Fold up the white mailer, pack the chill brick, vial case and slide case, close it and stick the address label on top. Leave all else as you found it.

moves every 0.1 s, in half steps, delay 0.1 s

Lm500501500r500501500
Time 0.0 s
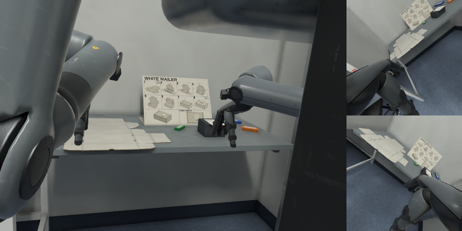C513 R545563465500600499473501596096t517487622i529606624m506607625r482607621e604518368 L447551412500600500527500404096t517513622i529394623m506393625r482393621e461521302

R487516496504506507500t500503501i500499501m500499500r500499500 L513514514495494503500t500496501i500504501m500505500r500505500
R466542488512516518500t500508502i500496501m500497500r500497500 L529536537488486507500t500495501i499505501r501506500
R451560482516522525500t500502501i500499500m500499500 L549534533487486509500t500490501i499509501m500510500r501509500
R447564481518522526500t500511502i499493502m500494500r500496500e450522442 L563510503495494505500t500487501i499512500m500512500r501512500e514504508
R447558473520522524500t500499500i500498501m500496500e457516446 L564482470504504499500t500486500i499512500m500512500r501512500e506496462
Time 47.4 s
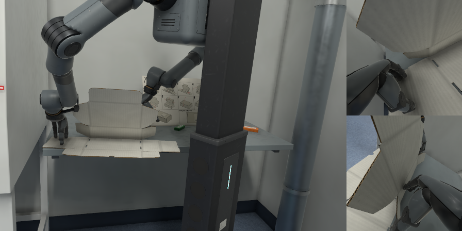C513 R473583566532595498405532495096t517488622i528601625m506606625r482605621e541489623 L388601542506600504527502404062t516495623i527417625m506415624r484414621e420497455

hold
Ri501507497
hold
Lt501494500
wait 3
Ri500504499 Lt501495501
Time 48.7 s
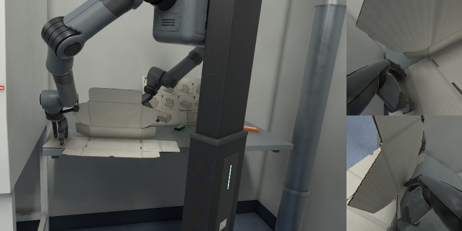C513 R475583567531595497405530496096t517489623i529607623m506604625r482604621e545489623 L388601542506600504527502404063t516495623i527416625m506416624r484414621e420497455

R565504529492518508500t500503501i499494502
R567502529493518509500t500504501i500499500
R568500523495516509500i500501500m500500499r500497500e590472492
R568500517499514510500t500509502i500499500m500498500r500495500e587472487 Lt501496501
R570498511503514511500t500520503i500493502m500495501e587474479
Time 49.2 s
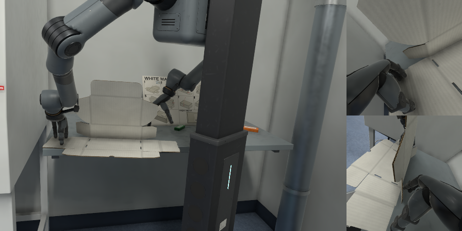C513 R494582573520597489403521509089t517495624i528600626m506601624r483600621e569482621 L388601542506600504527502404063t516495623i527416625m506416624r484414621e420497455

R566498508506512510500t501532501i499484503m500491501
R538498505504508507500t501534498i499482502m500490500 Lt501495501
Ri499486501 Lt501494501
R494502500t499474498i501512497m500504500 Li500501500
Rt499466499i502516496m500506500
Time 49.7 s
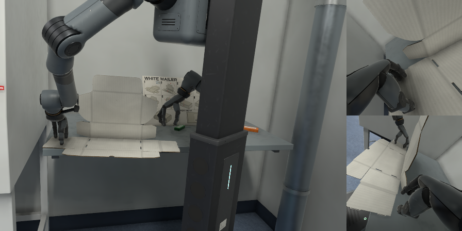C513 R504582574513599491402515516044t517527625i527583628m506592625r483597621e580479617 L388601542506600504527502404062t516495623i527416625m506416624r484414621e420497455

Rt499481499i500502497m500494500r501488500
Rt500494498i500498498m500496499r501493500 Lt501493501
Rt500494500i500504500m500502500r500502500
Rt500492500i501508500m500507500 Lt501494500
hold
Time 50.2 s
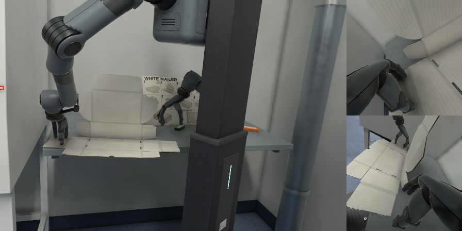C513 R504582574514599491402515516080t517499624i528595625m506595625r483595622e580479617 L388601542506600504527502404062t516494623i527417625m506415624r484414621e420497455

hold
R496506462501500504500t500499500i500501500m500501500 Lt501495501
R498512420502500509500t500498500i500501500m500502500r500501499 Li500499500
R493514400501500511500i500501500m500501500 Lt501496501
R481512405501502511500i500501500m500502500r500502500e497568453
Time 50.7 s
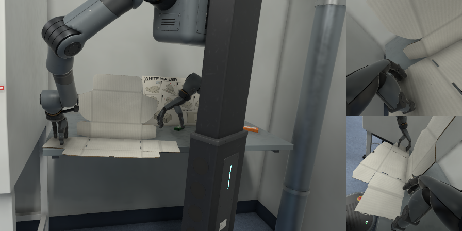C513 R504584560508599492402509516085t516496624i528597625m506597625r483597621e582488611 L388601542506600504527502404062t516495623i527416625m506415624r484414621e420497455

R453512424502502509500i500501500m500501500e474568461
R423514447500500506500t500499500i500501500m500502500r500502500e452566470
R407516468497500503500i500501500m500501500e441558475
R400518480495504505500t500498500i500502500m500502500r500501500e437550480
R399522490492504506500m500501500r500501500
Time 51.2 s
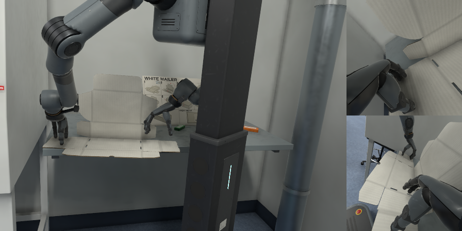C513 R485588546501600491402503518089t516494624i528599625m506599625r483599621e570505603 L388601542506600504527502404063t516495623i527416625m506416624r484414621e420497455

R400526501488504507500t501498500i500502500m500502500r500502500
R402528516481504509500
R406530525475504514500t500498500i500502500m500503500r500503500
R415532530475504514500r500502500e468514489
R428534527478502512500
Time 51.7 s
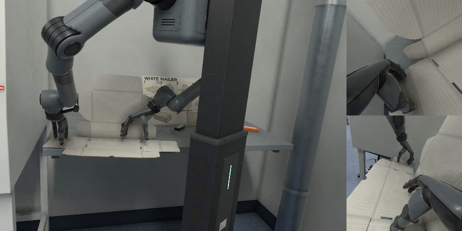C513 R461595550491596474402497521095t517492623i529603625m506603625r482603621e557511599 L388601542506600504527502404063t516495623i527416625m506415624r484414621e420497455

R453534518485502508500
R481534507
R495522503
Lt501495501
hold
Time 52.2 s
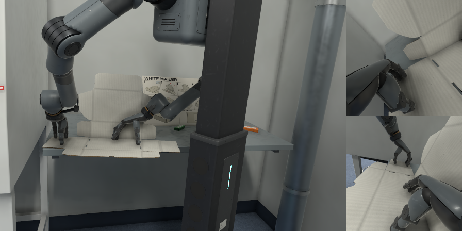C513 R455600552486594468403493522095t517491623i529602625m506603625r482604621e556515594 L388601542506600504527502404062t516494623i527416625m506415624r484414621e420497455

hold
R497516503 L524502488507506506500
R497520503 L536470481510512515500t501496501
R501522502 L539448480515518521500t501500500
L538446477515522519500i500499500
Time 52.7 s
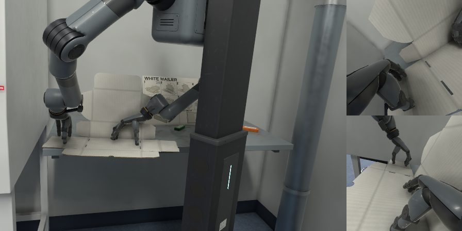C513 R454600552485594469403492523096t517491623i529602625m506603625r482602620e556515593 L394595538498600508518508402059t517491624i527416625m506415624r484414621e427498444

Rr500501501 L527470487509516511500
hold
R504520501 L497502503
Rt500499500r500500501
hold
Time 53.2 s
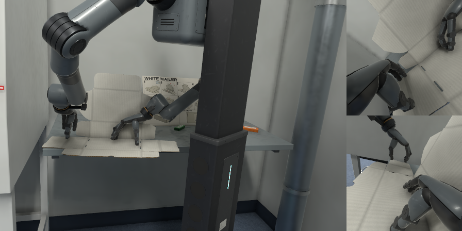C513 R454600552485594469403492523095t517491623i529602625m506603625r482603621e556515593 L397591537494599512511513401060t517491624i527415625m506415624r484414621e428496439

hold
hold
L495504503
hold
hold
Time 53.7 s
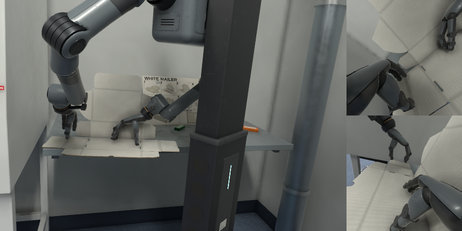C513 R454600552484594470403491523095t517491623i529602625m506603625r482603621e557515592 L397591537494599512511513401060t517491624i527415625m506415624r484414621e428495440

hold
hold
hold
Le509508496
Le524520494
L498502501e537530496
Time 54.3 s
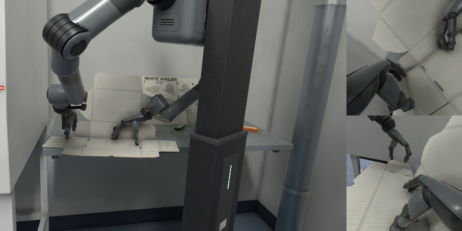C513 R454600552484594470403491523095t517491623i529602625m506603625r482603621e557516592 L397591537494599513511513402060t517491624i527415625m506415624r484414621e430497439

Le544534498
Le551540502
L498502501500500500500e559544506
L496502501e565548514
Le570548524
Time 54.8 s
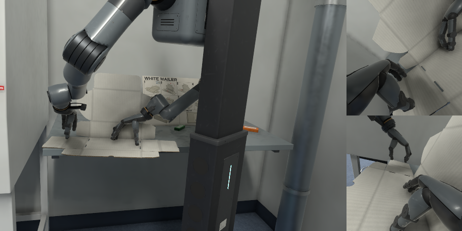C513 R454600552484594470403491523095t517491623i529602625m506603625r482603621e557516592 L397591537494599513511514402060t517491624i527415625m506415624r484414621e444508440

L496502501e572548533
Le572544541
Le553532534
L498502499
L496502501
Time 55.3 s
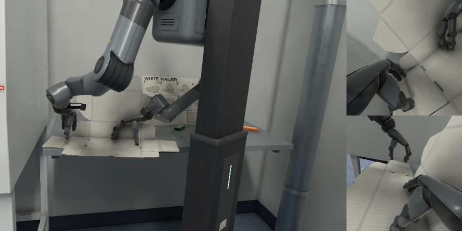C513 R454600552484594470403491523095t517491623i529602625m506603625r482603621e557516592 L397591537494599513511513402060t517491624i527415625m506415624r484414621e459517448

Rt499499499
hold
Rr500499501
R501520502
R498520506t499500500 L498502501 B498500500
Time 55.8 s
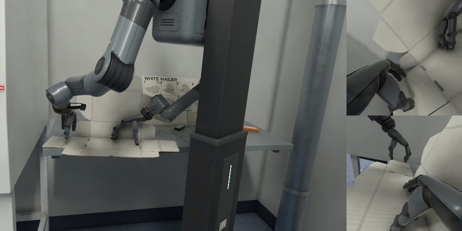C513 R454600552484594470403491523096t517490622i529602625m506603625r482603621e557516592 L397591537494599513511513402060t517491624i527415625m506415624r484414621e459517448

R496520507 B496500500
R493520509t499500499 B494500499
R493520510t499498499 L498502501 B493500499
R490520514t499497498 L497502503 B491500499
R487520515 B490500499
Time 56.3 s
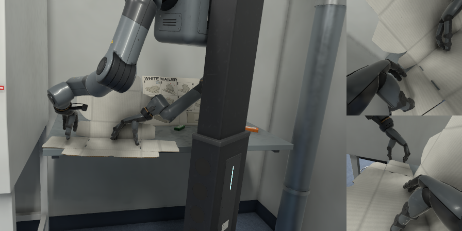C513 R454600552484594470403491523096t516489621i529602625m506603625r482603621e558516591 L400591535494599513511513401060t517491624i527415625m506415624r484414621e461517446

R485520517496498493500 B489500498
R485520517t500502502 B488500498
R482520520t501503503 L497502503500502500500 B486500498
R479520521494498490500t501504502 B485500498
R479520521r500499500 B485500497
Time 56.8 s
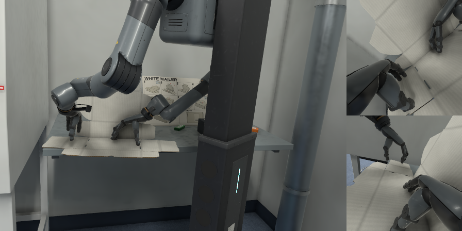C513 R454600552484594470403491522096t516487622i529602625m506603625r482604621e558515589 L405591532494599513509514401060t517491624i527415625m506415624r484414621e465517442

R478520521i500499500 B485500497
R477520523t500515504i500494502m500496500r500499500 B484500498
R477520523495500495500t501521504i499491502m500495500 B483500498
R477520523t500515504i500495501m500497500 B483500498
R475520522497500495500t500511502i500499500 B483500498
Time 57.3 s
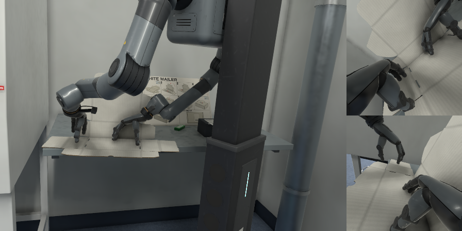C513 R455600552486594468403493522088t517492623i528594627m506599625r482606620e557513586 L412591527494599513508514401060t517491624i527415625m506415624r484414621e471517436

R475520524t500506501i501504499m500502500 B484500498
R475520522499500498500t500504501i501504499 B484500498
R478522521t500503501i500504499m500502500 B484500498
R480522519t500503501 B485500498
R482520518497500497500t500502501i500502500m500501500 B486500498
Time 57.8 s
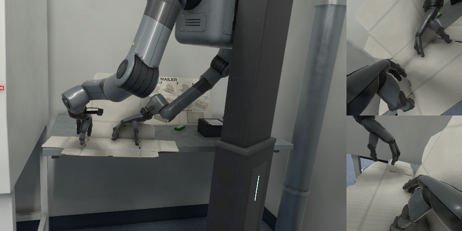C513 R454600552486594469403493522092t517492623i528600625m506601625r482606620e558511582 L419591522494599513508514401060t517491624i527415625m506415624r484414621e477517431

R482520518t500501500m500501500 B487500498
R485520517i500501500 B487500498
R487522515499500496500 B489500498
R490522512t500501501 B490500499
R491522510497500497500 L498502501 B492500499
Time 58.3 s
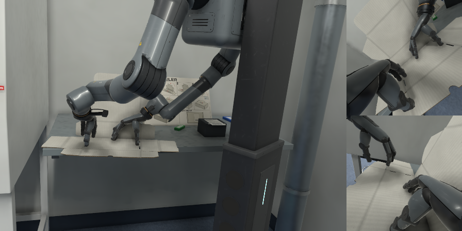C513 R454600552486594469403493522094t518491623i529601625m506602625r482606620e557509578 L424591518494599513507514401060t517491624i527415625m506415624r484414621e482517427

R493522509 B493500499
R496520505t499500500m500501500 B495500499
R499520504 L496504499500498500500 B496500500
R501520502
Rt499502501
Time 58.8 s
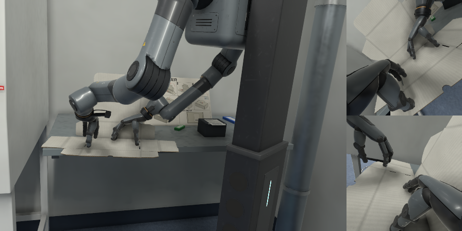C513 R454600552485594469403492523094t517491623i529601625m506603625r482606620e558509576 L426591517494599513508514401060t517491624i527415625m506415624r484414621e484517425

R504520499497498495500i500499500m500499500
Rt499503501
hold
Rt499502501i500501500
hold
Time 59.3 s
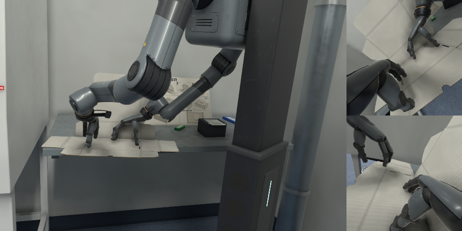C513 R454600552485594469403492522094t518491623i529601625m506602625r482605620e558509576 L426591517494599513508514401060t517491624i527415625m506415624r484414621e484517425

Rt499501500m500501500
hold
hold
R498506501500500500500i500501500 L499506487509512496500
R498510501 L503510474520524495500
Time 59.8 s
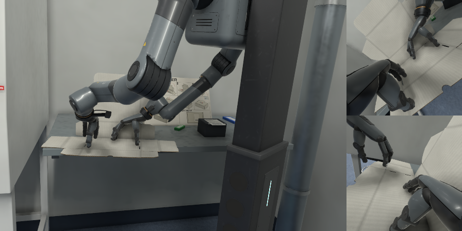C513 R454600552485594470403492522095t518490623i529601625m506603625r482605620e558509576 L426592516495599516505516401060t517491624i527415625m506415624r484414621e483516424

R498512501 L502510465524530494500
L502512463525530493500e476490497
L502514469525530493500
L503522476525528493500
L500538484525524493500
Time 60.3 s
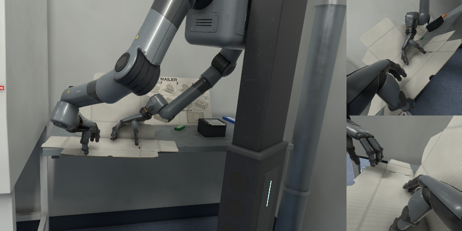C513 R453600552485594470403492522096t518489623i529601625m506603625r482604620e557510575 L427594508506593535483536408060t517491624i527415625m506415624r484414621e477514422

Rt499502501 L500556492525522493500
L500552523521518493500
L495534561512510495500t500499500
Rt499504501i500499500m500499500 L493508560501502496500t500497500i500502500m500501500r500503500
Rt499507502i500498501m500498500 L496478530492494498500t501487499i500507500m500503500r500505500
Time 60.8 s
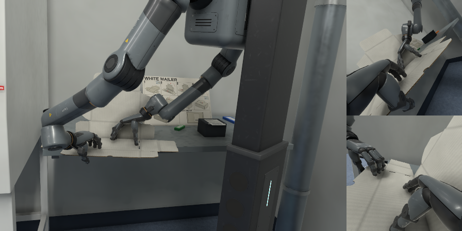C513 R453600552484594470403491523095t518490623i528600625m506602625r482604620e558510575 L428604517518585550472553420060t517492623i527415625m506415624r484415621e465515446

R505512497i500499500 L500466506488490499500t500499500i500505500m500505500
Rt499505501i500502499 L504468501487488496500t500494500i500502500m500501500r500504500
Rt500503501m500501500 L503474505487488496500t501488499i500504500m500502500
Rt501502501i500502500 L500480506487488496500t502474496i499510498m500504499
Rt501501501i500502500 L501482511487488496500t502475496
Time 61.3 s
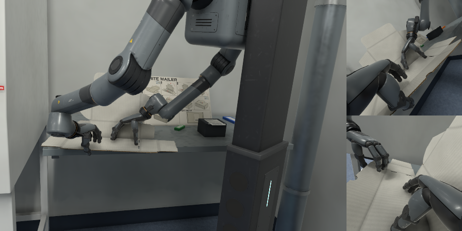C513 R453600552486594470403493522093t516491623i528600625m506602625r482605620e557509576 L428597517516590541482544412044t517483623i526424624m506420624r485421621e472516434

L503484513487488496500t502475495i499509498m500505499e503492474
Rt500501500 L504484514487490496500t501490498i500502500m500501500
L504486516487490496500t501489497i500503500m500502500
L501488517485488494500t501497499i500498501m500499500
L501488519483488493500t502491498i500502500m500501500
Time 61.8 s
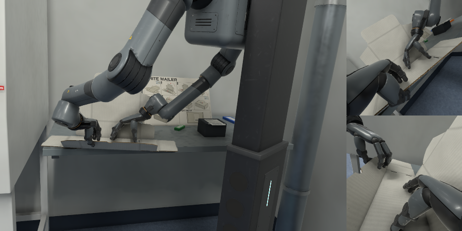C513 R453600552485594470403492522093t517492623i529601625m506602625r482605620e557509576 L428593520516594531493532406024t517469621i526432623m506424623r485421621e472514429

L503490519483490495500t501496499i500498500m500499500
L503492519485490496500t502490497i500502500m500501500
L503494519483492495500t502495499i500498500m500499500
L502496521479494494500t502490497i500502500m500501500
L502500521474498495500t502496499i500498500m500499500
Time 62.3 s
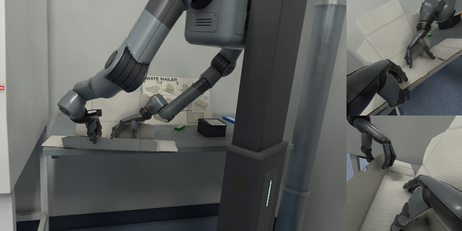C513 R453600552485594470403492523093t516492623i529601625m506602625r482605620e557510575 L429592523518597518501518402026t516470621i526431623m506424623r485421621e470513429

L505502520470502496500t502490497i500502500m500501500
L503504519466504495500t502496499i500498500m500499500
L503504519464506496500t502490497i500502500m500501500
L503506519464508496500t501496499i500498500m500499500
L503506518466510497500t501491498i500502500m500501500
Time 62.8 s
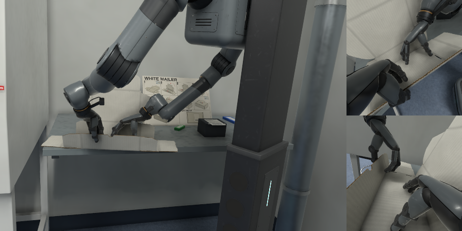C513 R453600552485594470403492523093t516492623i529601625m506602625r482605620e557510575 L430593526522596485497486401024t517468621i526432623m506424623r485421621e461512440

L501504513474508497500t502490498i500502500m500501500
Lt502480493i499514497m500513498r500505500
L499502504496500501500t502481493i499514496m500513498r501511500
Lt502483494i499512497m500512499r501513500
Lt502486495m500506500r501511500
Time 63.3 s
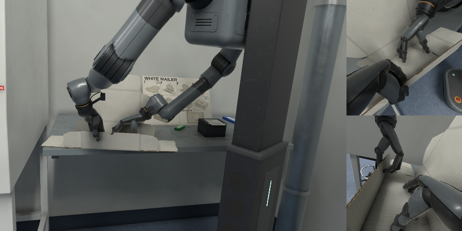C513 R453600552485594470403492523093t516492623i529601625m506602625r482605620e557510575 L430593527523594473494474404003t518459619i525441622m506437622r485430621e458511446

hold
L501502502t502484493i499511497m500505499r501506500
Lt502483492i499512496m500505499r500505500
Lt503483492i499513496m500505499r500505500
Lt503481492
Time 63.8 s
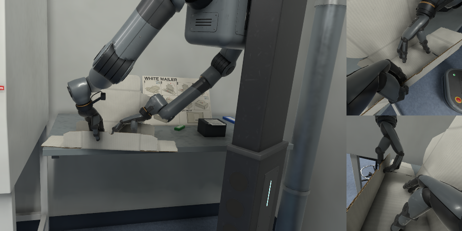C513 R453600552485594470403492522093t516492623i529601625m506602625r482605620e557510575 L430593527522594474494474404000t517458620i525442623m506442622r486440621e458511446

Lt503480491i499513495m500504499r500503500
Lt503479491i499514495m500504499
Rr500497501 Lm500505499r500502500
R508492494504500495500t501505502i500497501m500499500 Lt503479490i499515495r500502500
R516462488512504487500t501509502i500494501m500495500r501493501 Lt504478489i499515494m500506498
R523440486518508482500t500518503i499487501m500492500r501494500
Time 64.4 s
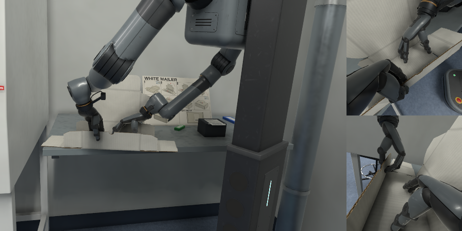C513 R454597551488596474403495523087t517496624i528598626m506600625r482602621e556506580 L430592528523594474494475403000t517458621i524442624m506443623r487444621e458511446

R532438482523510477500t501527502i499483501m500489500r501491500
R551446481520514481500t500492498i501505498m500499500r500498500e494456542
R571454483513524489500t500487497i501505498m500498500r500495500e532482528
R586464489505532495500t499490497i500504498m500496500r500495500e562502515
R592472491502534501500t500503498m500495499e575510507
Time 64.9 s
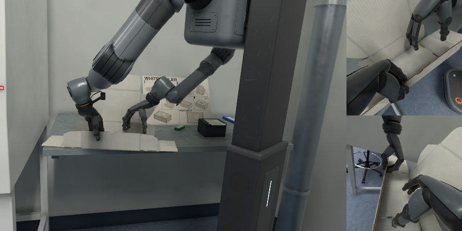C513 R469583547497599488409502541076t517500624i528593625m506592625r483593621e561498590 L430592528523594474494475403000t518458621i524443623m506443623r487444621e458511446

R590480496499534502500t500508499i500495500m500495500r500495500e579512501 Lt503477489i499515494r500505498
R588486504499536504500t500503500i499495500m500495500r500495500e578512497
R584496513498536506500t500504500i499494500m500495500r500495500e579508493
R581504521500536508500t500504500i500495500m500495500r500495500e576504490
R580510527500536508500i500495500m500495500r500495500 L498504499498502499500
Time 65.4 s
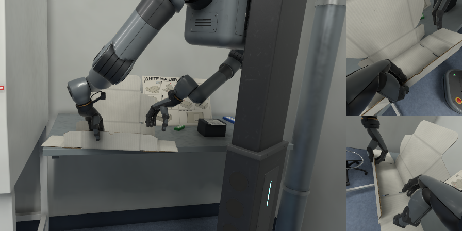C513 R492580549488599490427498568060t517508624i527585625m506584625r484585621e582500589 L430592528523594474494475403000t517459621i524443624m506443623r487445621e458511446

R579512529498534508500t500504500i500495500m500496500r500495500 L498502501
R559512533498528506500t500504500r500496500 L495500503498502499500t504476488i499516493r500502499
R530512542499518504500t500507500i500496500m500498500 L495498503
R508512546499512502500t501515498i499492499m500495499e510486509 L499498518498504499500
R503512547499510502500t500502500i500498500m500499500r500499500e505486512 L505500541
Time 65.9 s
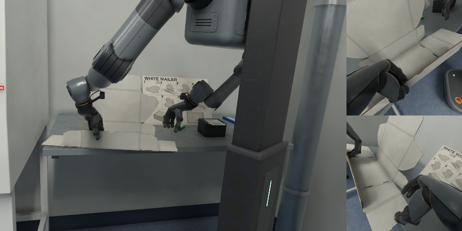C513 R505583558481598492444496582044t517518623i526578624m506579624r484580621e594498588 L429592529523594473492474404000t517458621i524443624m506443623r487445621e457510448

R503510547499510502500t499497500i500501500e506488508 L513500558499504502500
R507512550499512502500t499495501i500502501m500500501r500498500e509490505 L516500561
R507512548499512504500t500497500i500502500m500501500r500499500e507490504 L513500543
R506510545499510504500t500499500m500500499 L505500518
R503508547501510502500m500501500 L499502502
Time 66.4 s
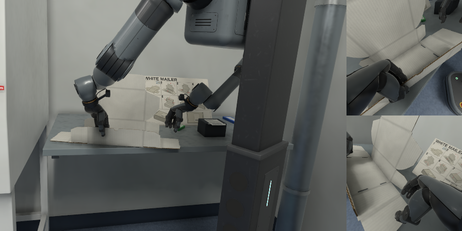C513 R506586571477597493452495588047t517515624i526578625m506579624r485579621e596495589 L432592541521594473490474404000t517458621i524443624m506443623r487445621e457510458

R504510545499510502500 L501506498
R503508532499508502500 L500510500
R501504517i500499500m500499500 L500512500
L501514498r500502500
L499518498
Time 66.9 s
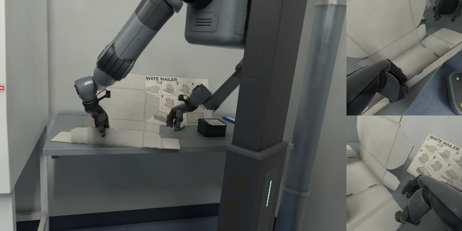C513 R507587578476597495457494590047t517515624i526578624m506579625r485579621e597494590 L432593542521594473491475404000t517459621i524443623m506443623r487445621e458510459

L499520498
hold
Lt503477489i499513495r500503499
hold
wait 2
R479516523501504504500 L500518494
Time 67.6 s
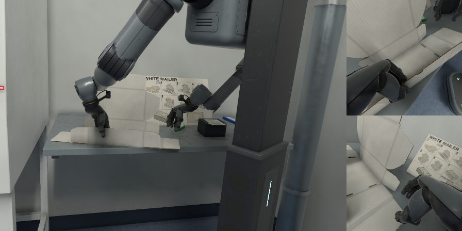C513 R507587578476597495457494590046t517515624i526578624m506578625r485579621e597494590 L432593542521594474491475404000t518460621i524445623m506445622r487446621e458510460

R462534545502508509500 L500520494
R455542556501508511500e467524493
R452540553501508511500e460524493
R443534525500506506500
R439526495 L498520493
